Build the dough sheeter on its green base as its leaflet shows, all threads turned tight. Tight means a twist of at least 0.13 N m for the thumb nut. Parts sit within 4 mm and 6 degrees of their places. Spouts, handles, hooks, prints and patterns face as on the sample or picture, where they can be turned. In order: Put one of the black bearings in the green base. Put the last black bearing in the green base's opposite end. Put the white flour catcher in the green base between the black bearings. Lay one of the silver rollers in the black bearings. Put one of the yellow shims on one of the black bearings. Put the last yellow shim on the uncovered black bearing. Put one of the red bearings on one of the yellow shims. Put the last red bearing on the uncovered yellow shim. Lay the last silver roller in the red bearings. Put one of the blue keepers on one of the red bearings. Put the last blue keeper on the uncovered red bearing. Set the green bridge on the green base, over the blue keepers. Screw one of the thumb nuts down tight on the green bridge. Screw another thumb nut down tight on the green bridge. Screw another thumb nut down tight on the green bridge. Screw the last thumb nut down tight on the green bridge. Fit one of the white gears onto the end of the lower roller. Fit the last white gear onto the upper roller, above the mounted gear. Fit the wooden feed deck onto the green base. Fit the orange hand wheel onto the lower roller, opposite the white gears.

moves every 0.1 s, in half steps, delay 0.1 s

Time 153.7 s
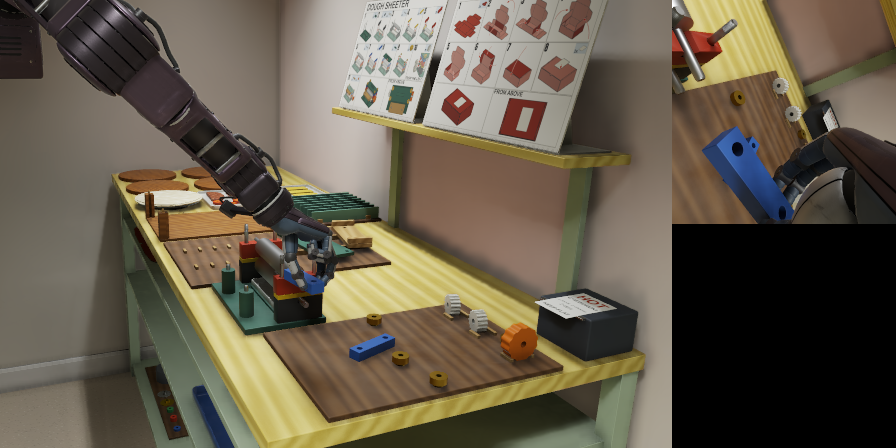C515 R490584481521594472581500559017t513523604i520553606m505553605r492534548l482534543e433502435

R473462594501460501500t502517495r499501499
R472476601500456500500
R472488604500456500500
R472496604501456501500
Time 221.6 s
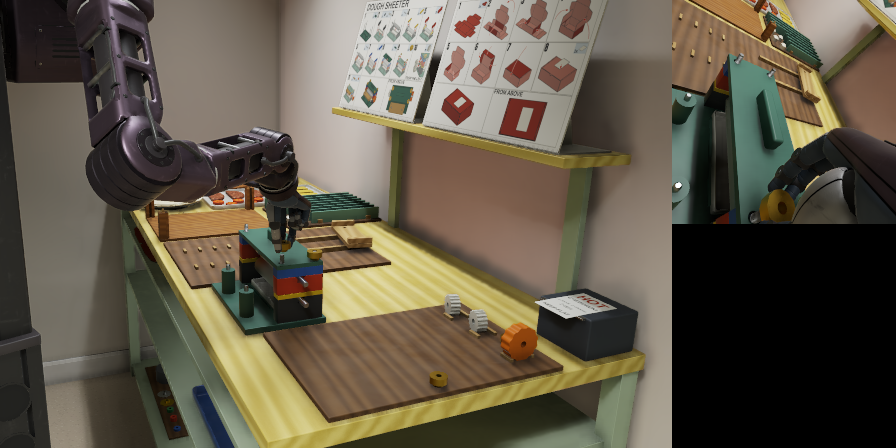C515 R475583516500600500527500596020t512522604i520553605m505555605r491536547l482535543e438535437

R496508504
R497508503
R499508501501500499500
R499508501
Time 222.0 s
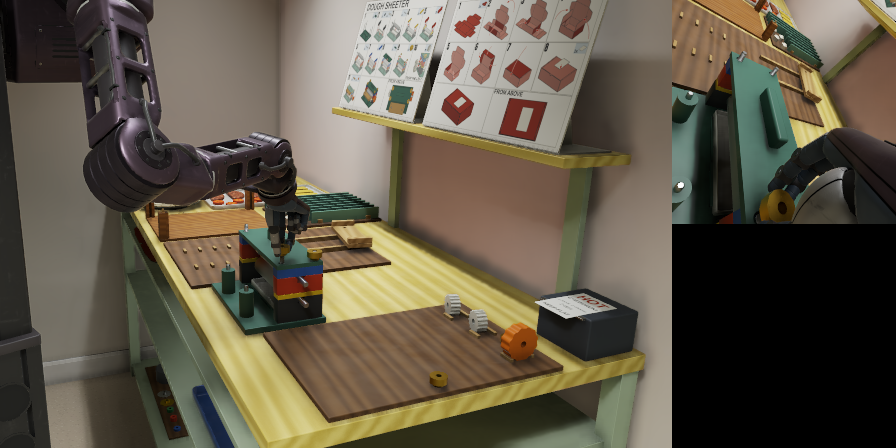C515 R475585517501600500527500596020t512521604i520553605m505555605r491536547l482535543e437536437

R500508503
R500508503
R500508503
R499508501t499514496
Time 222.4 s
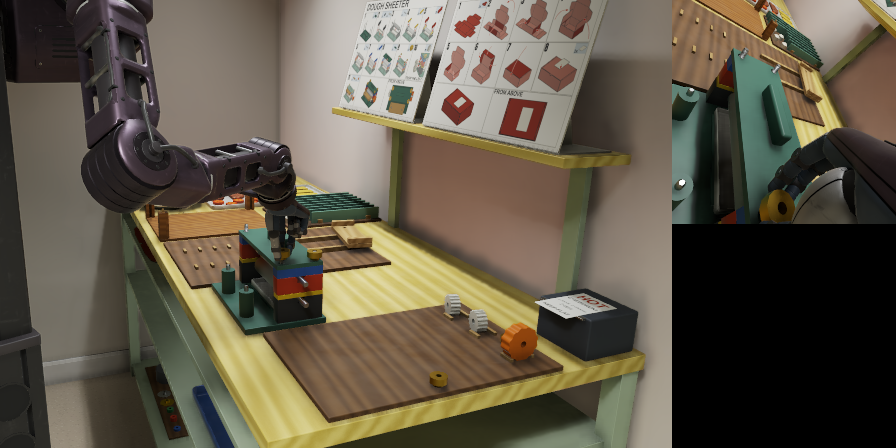C515 R475587517501600501527499596020t512521604i520553605m505555605r491536547l482535543e436536437

R500506503
hold
hold
R502500507499498501500t500507499i500497500m500496499e502504507
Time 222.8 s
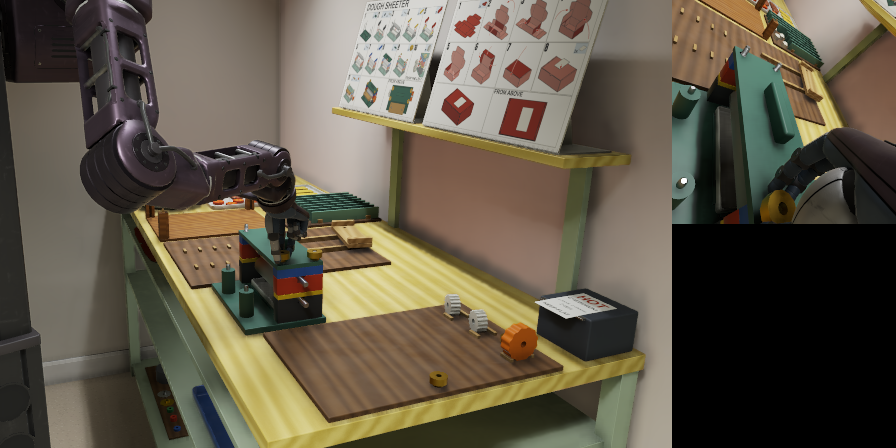C515 R475588517501600501527499596020t512521604i520553605m504554605r491536547l482535543e436537437

R505496510t500501500i500501500m500500501
R507494514499500501500t500498500i500503500m500503500
R505492518499500501500t500498500i500505500m500505500
R496494526t499496499i500510500m500509499r500500501l500500501
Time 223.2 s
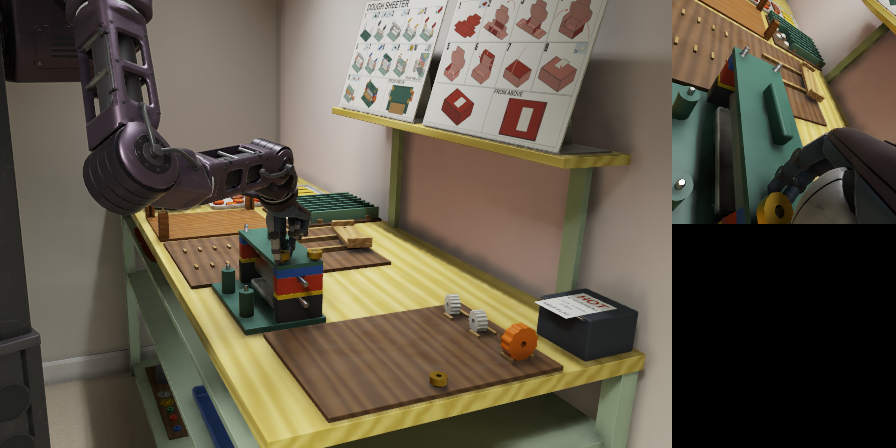C515 R476587517500600500526500596025t513517605i520553605m504555606r491536547l482535543e437537439

R488496532m500507500r500498505l500500503
R491496540t500503499r500499504l500499503
R503496542t501508499m501502500l501498505
R525498535t499511499r500500502l500499503
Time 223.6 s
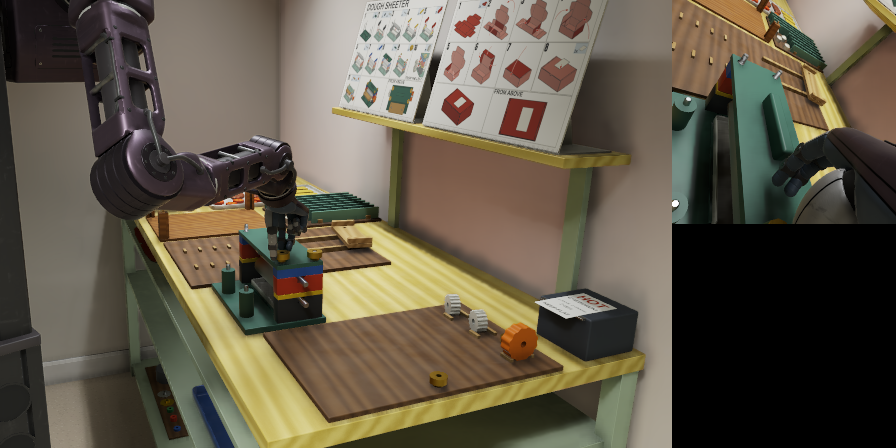C515 R474587522500600500526500596046t513505604i520563605m505563605r491534550l481535545e437540443

R542500521500500500500t496512499
R546500496t493509499r500500502l500500501
R537500474t494504500i501502500
R509500463t499499501r500500502
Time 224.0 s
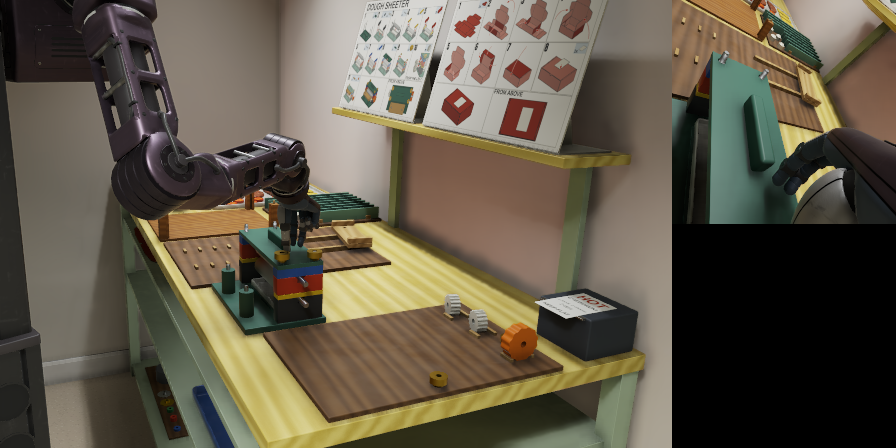C515 R481586526500600500527500596034t513517603i519563605m505564605r491534553l481534548e442541447

R484500464t501497501l501500501
R466498478
R461498495r500500501
R464500514l500499501
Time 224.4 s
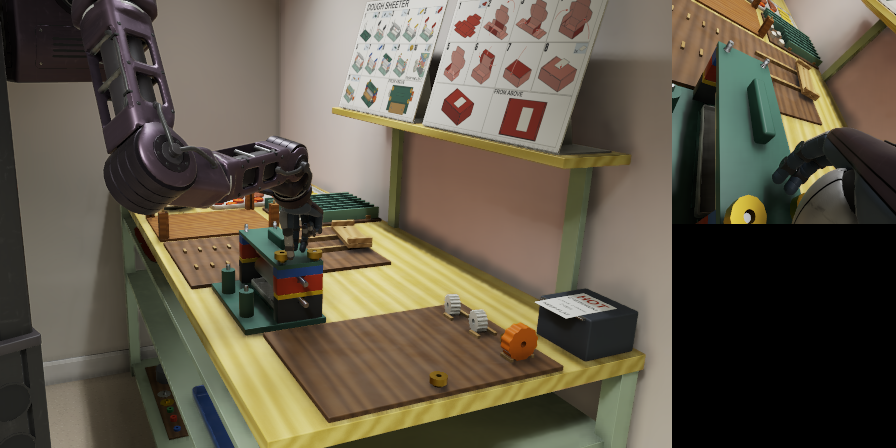C515 R480586519500600500526500596035t510516604i520564605m505564605r491534554l482534549e441537440

R469502526t506502500
R484500539t508506500
R500500545t508511500
R525500538t503514500
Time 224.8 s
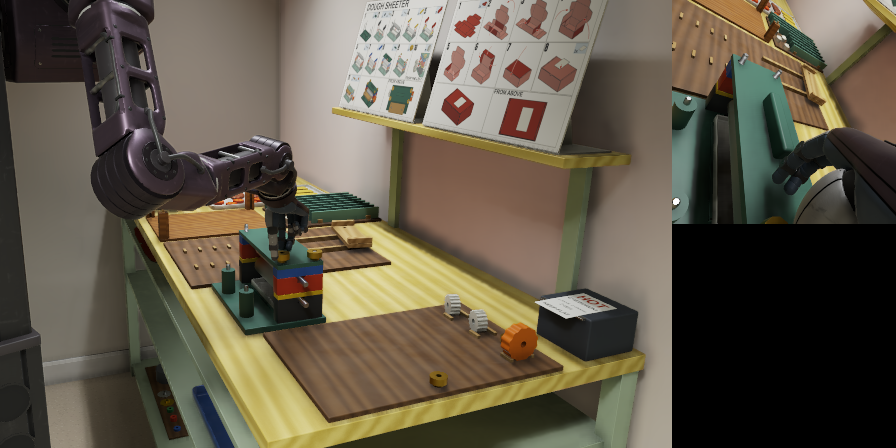C515 R474587522500600500526500596046t513505604i520564605m505564605r491534555l482533550e438540442

R542500521t499511499e527506524
R544500496t497506500i500502501e523496504
R532500475t497499500
R506500463t497496500
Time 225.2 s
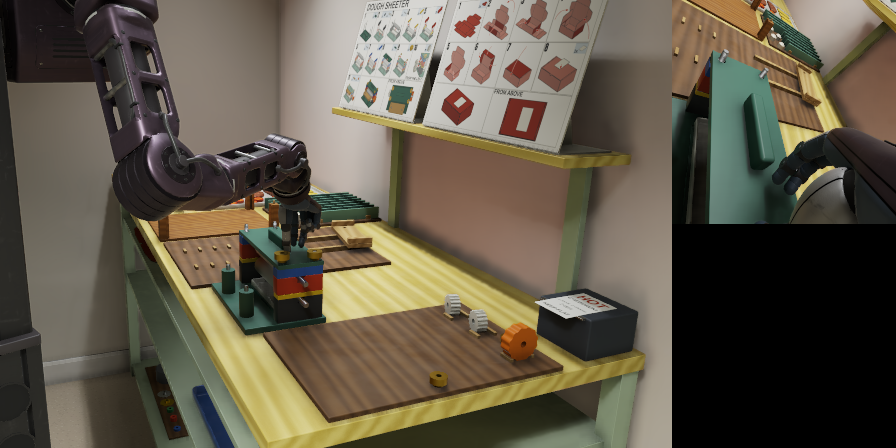C515 R481587526500600500527500596032t516519604i520564605m505564605r491534555l482533550e442541447

R484500464t498496500
R467500477
R461500495t501497500
R464500514t503498501
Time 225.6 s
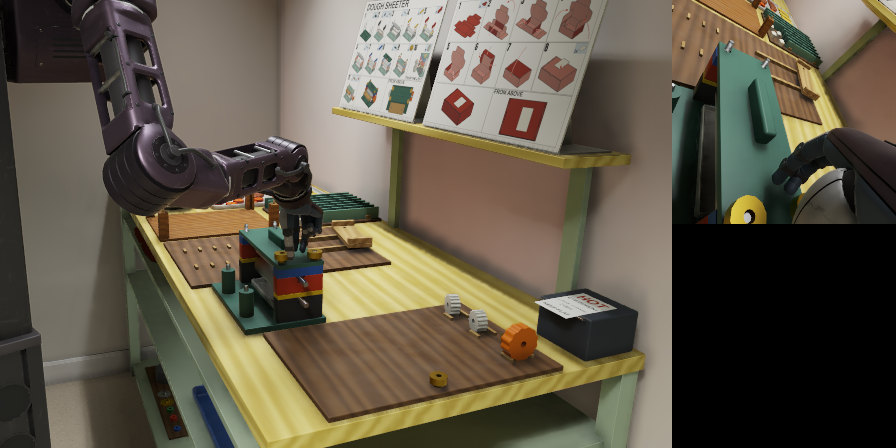C515 R480587519500600500526500596035t510517604i520563606m505564605r491534555l482533550e440538441

R469500526t506501501
R484500539t508506501
R501500544t507510500
R525500538t502513499
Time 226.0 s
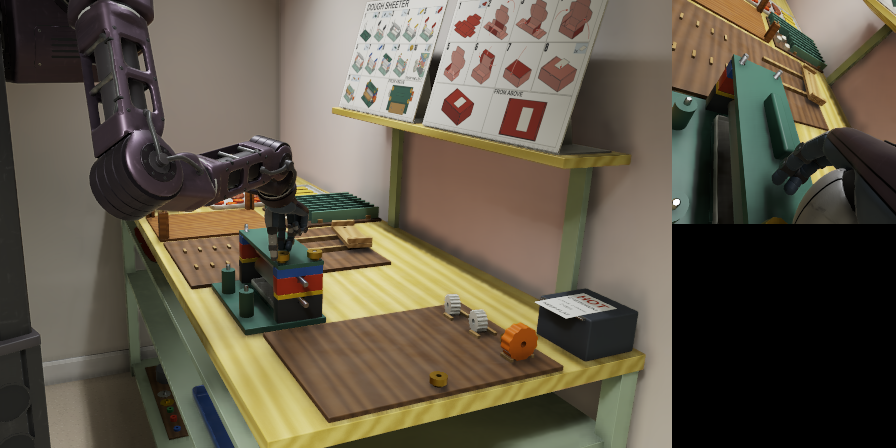C515 R474587522500600500526500596045t514506605i520563606m505564605r491534555l482533550e437540443

R542500521t499511499
R544502496t496507499i500502500
R532500475t497500500
R508498464t497496500
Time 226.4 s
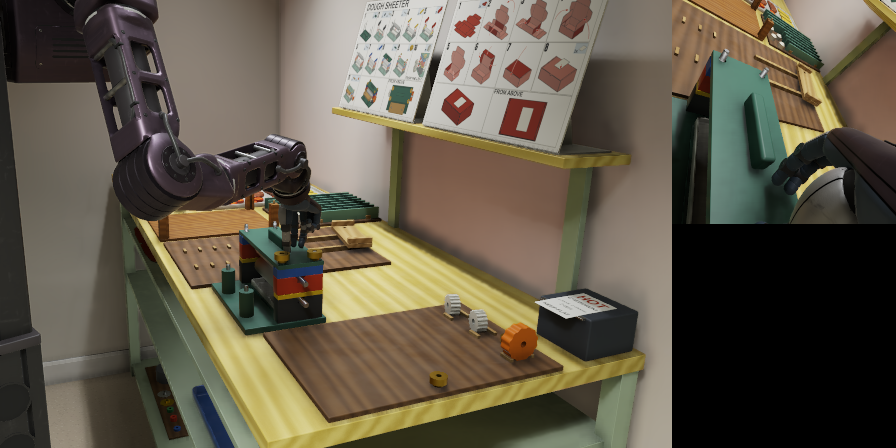C515 R481587526500600500526500596032t516519604i520563606m505564605r491534555l482533550e442541447

R484498464e480486469
R466500478
R461500495
R464500514t503498501
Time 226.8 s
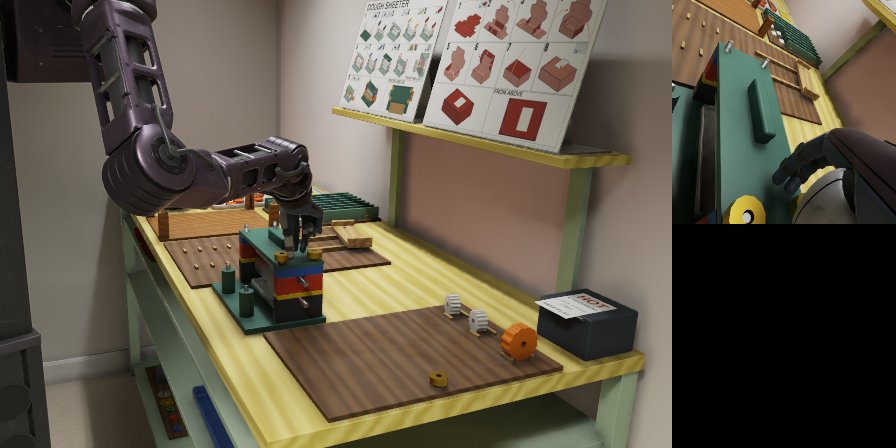C515 R480587519500600500526500596035t509516604i520563606m505564605r491534555l482533550e440538441

R469500526t506501501
R483500538t508506501
R501500544t508511500
R525500538t503513499
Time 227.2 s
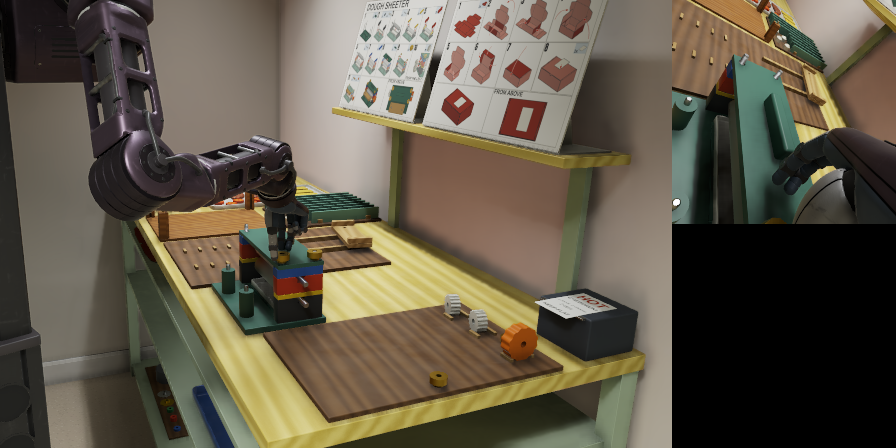C515 R474587522500600500526500596046t513505605i520563606m505564605r491534555l482533550e437541443

R542502521t499511499
R544502496t496507499
R532502475t497500500
R508498464t497497500
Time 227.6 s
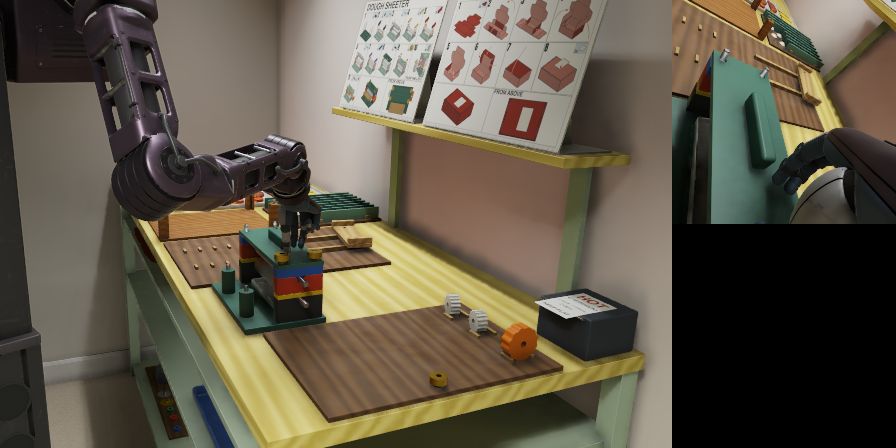C515 R481587526500600500527500596032t516519604i520563605m505564605r491534555l482533550e442541447

R484498464t498496500
R469500478
R463500494t500497501
R465500506t503497501
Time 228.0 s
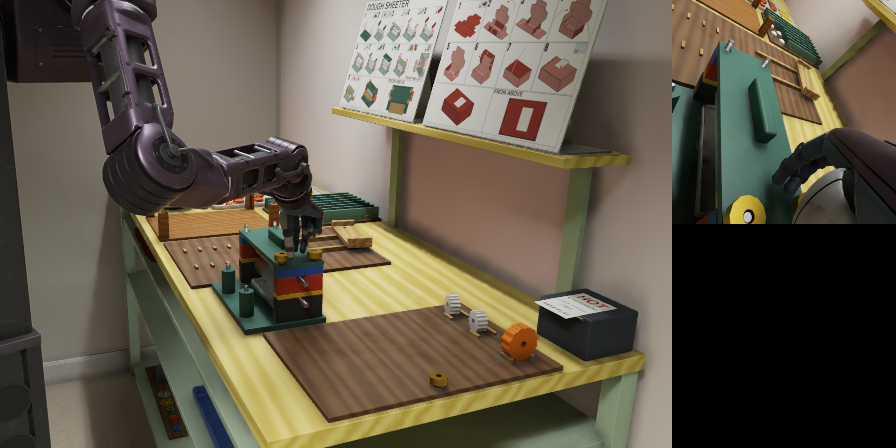C515 R480587519500600500526500596034t510517604i520563605m505564605r491534555l482533550e440538441

R472500510t506500501
R476500506t508504500
R479502497t507506500e480500493
R498506487t504506500e490496491
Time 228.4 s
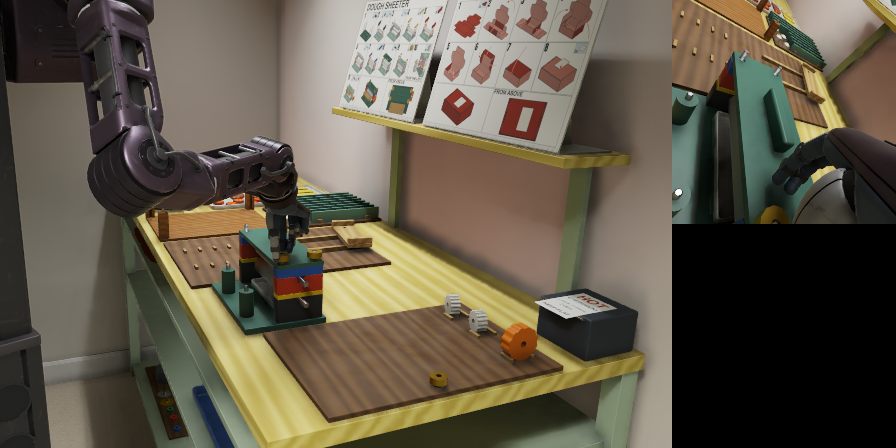C515 R474587519500600500526500596040t512511605i520563605m505564605r491534555l482533550e436538440

R516510482t499502500
R518510486
Rt497499500
R500500503
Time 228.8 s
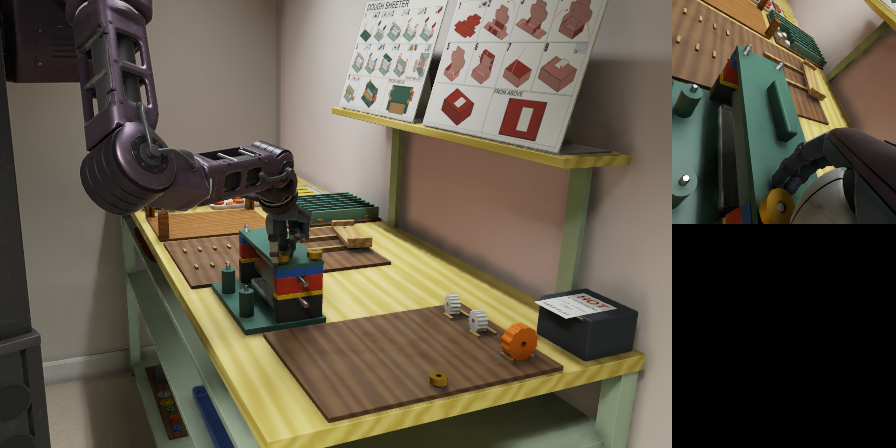C515 R476588516500600500526500596035t514516605i520563605m505564605r491534555l482533550e436537438

hold
hold
hold
R500498506
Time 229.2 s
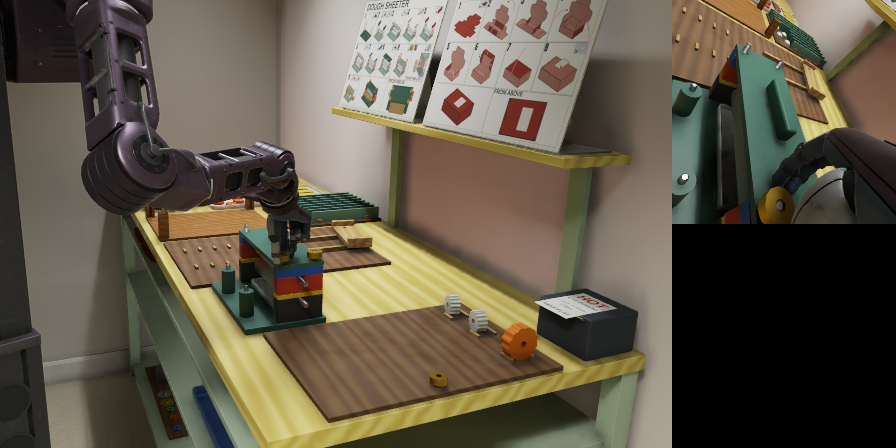C515 R476588516500600500526500596036t513515605i520563605m505564605r491534555l482533550e436537438

R501494511
R502492515
R501492517
R493494523
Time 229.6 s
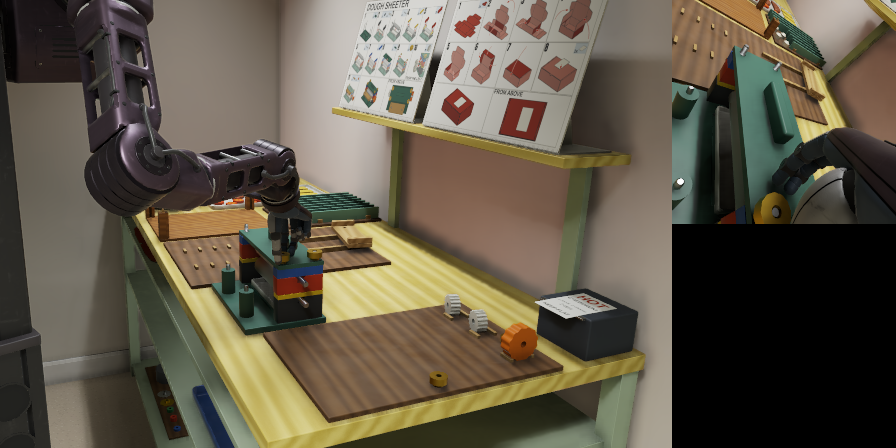C515 R476588518500600500527500596037t512514605i520563605m505564605r491534555l482533550e437538439

R485496529
R490498539t501506499
R504498544t502510499
R525498538t499513499
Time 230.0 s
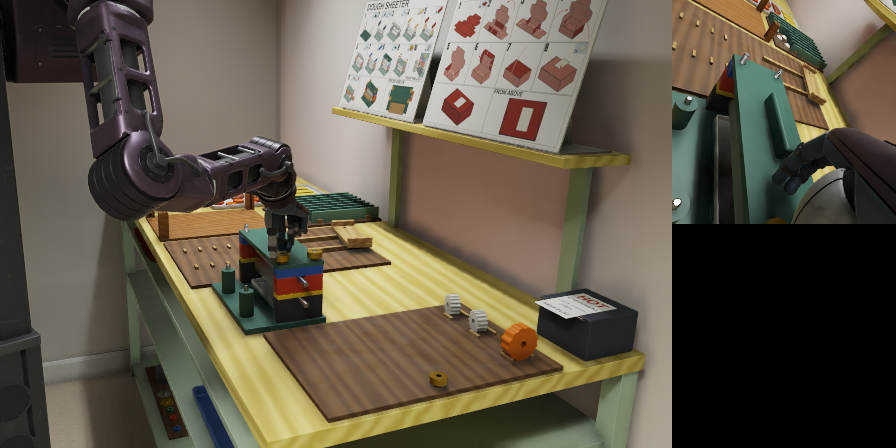C515 R474587522500600500527500596045t514506605i520563605m505564605r491534555l482533550e436541443

R542500521t497511499
R545502494t495507499
R534502474t498500500
R506500463t499496501
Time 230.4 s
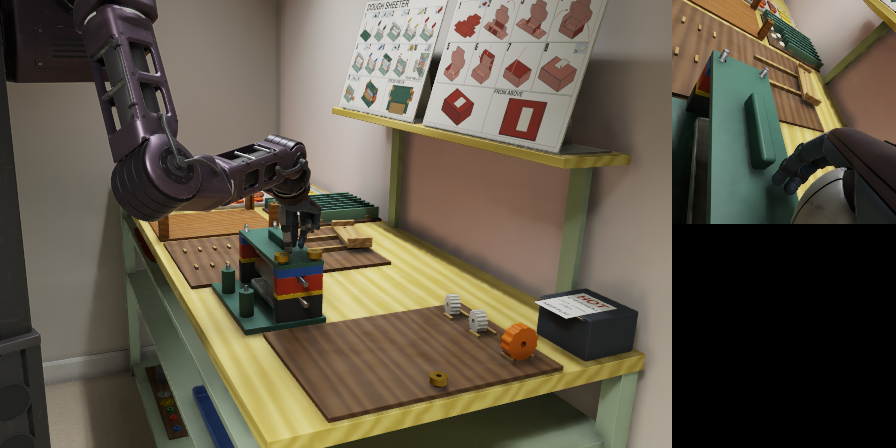C515 R481587526500600500527500596031t513519604i520563605m505564605r491534555l482533550e442541447

R482498463t500495501
R466498478
R464500495
R469502505t504499500
